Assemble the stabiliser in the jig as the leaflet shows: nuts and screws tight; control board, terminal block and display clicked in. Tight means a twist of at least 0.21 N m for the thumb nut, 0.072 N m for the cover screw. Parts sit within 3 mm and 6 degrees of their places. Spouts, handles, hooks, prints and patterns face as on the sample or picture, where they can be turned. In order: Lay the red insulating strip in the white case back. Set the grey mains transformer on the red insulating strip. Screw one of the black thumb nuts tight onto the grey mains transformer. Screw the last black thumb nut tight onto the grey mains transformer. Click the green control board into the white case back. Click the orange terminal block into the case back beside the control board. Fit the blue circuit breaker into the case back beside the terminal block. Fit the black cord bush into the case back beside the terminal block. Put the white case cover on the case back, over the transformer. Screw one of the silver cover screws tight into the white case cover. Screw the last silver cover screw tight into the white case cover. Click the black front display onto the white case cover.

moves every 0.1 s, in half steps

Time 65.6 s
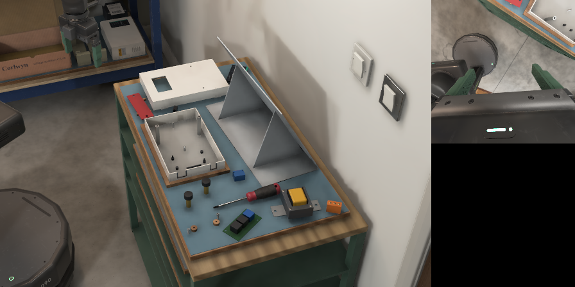C541 R404765645500600500579500439110e317680664

R498498502
B500498499
B500493496
R500500500 B501486493
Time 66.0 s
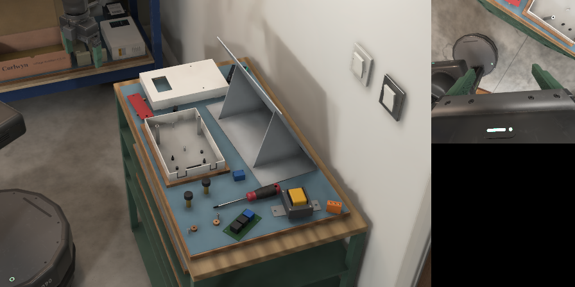C541 R405765643500600500579500439110e318680663

B501479489
B501472485
B502465482
B502459479
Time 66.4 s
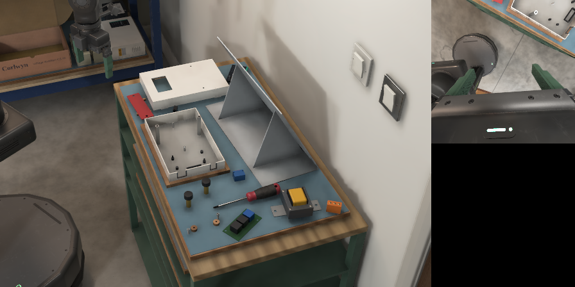C541 R416765630500600500576500435110e329680655

B502454476
B502449474
B502445471
B501441469
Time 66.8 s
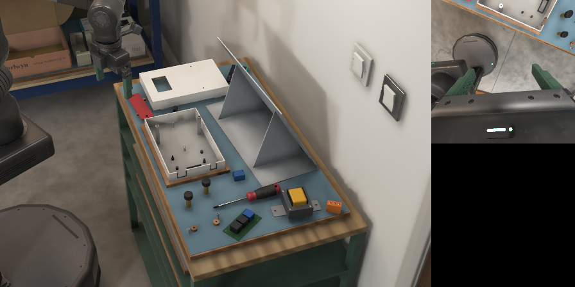C541 R433765605500600500570500429110e347680638

B501437467
B502434465
B502432464
B502430464
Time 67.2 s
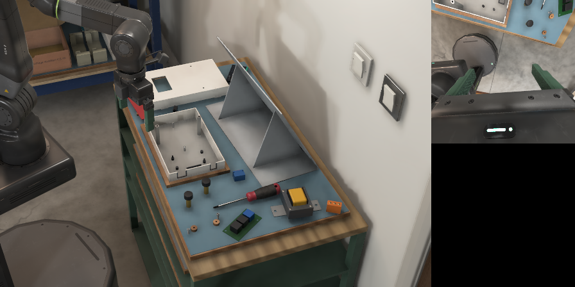C541 R451765572500600500562500421110e369680615

B502429464
B502430463
B501431463
B501432464
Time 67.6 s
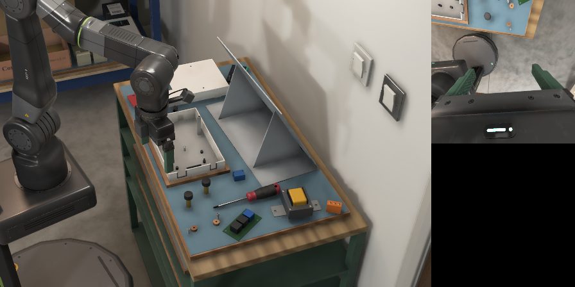C541 R465765535500600500552500415110e389680587

B502433465
B502436467
B502440469
B502444470
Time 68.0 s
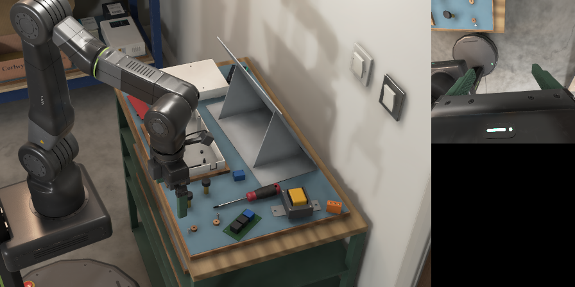C541 R475765502500600500544500410110e404680560

B502448472
B502453476
B501458479
B501464481
